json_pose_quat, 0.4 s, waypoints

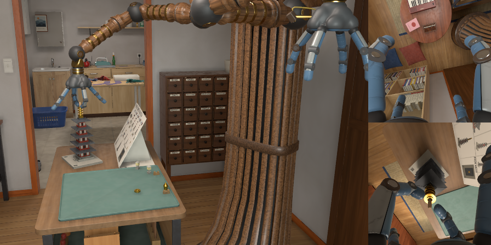R 481 -748 305, 0 -1 -100, 13 99 -1, 35, tips 0 -27 163, 142 0 161, 0 27 163, -141 0 162. L 471 563 607, 0 0 -100, 0 -100 0, 195, tips 0 110 179, 110 0 179, 0 -110 179, -110 0 179. Base. Camera 1467 983 721, -69 -67 -25, -70 72 1
{"right": {"position": [0.481, -0.748, 0.305], "rotation": [0.001, 0.065, 0.998, -0.007], "gripper": 0.035, "thumb": [0.000, -0.027, 0.163], "index": [0.142, 0.000, 0.161], "middle": [0.000, 0.027, 0.163], "ring": [-0.141, 0.000, 0.162]}, "left": {"position": [0.471, 0.563, 0.607], "rotation": [0.000, 1.000, 0.000, 0.000], "gripper": 0.195, "thumb": [0.000, 0.110, 0.179], "index": [0.110, 0.000, 0.179], "middle": [0.000, -0.110, 0.179], "ring": [-0.110, 0.000, 0.179]}, "base": [0.000, 0.000, 0.000]}

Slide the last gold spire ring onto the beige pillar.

{"right": {"position": [0.482, -0.733, 0.345], "index": [0.146, 0.000, 0.158], "middle": [0.000, 0.028, 0.163], "ring": [-0.146, 0.000, 0.158]}, "left": {"position": [0.471, 0.564, 0.607]}}
